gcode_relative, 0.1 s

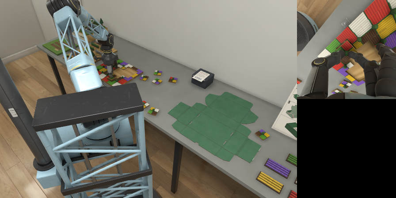R 788 -101 62, -1 0 -100, 98 -20 -1, 9, tips 0 -17 176, 30 95 175, 0 15 178, -30 95 176. Base. Camera -589 -61 999, 73 -17 -66, -24 -97 -2

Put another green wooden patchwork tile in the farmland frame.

G91 G1 X0.0 Y0.0 Z0.0 A0.0 B0.0 C0.0 S0.0
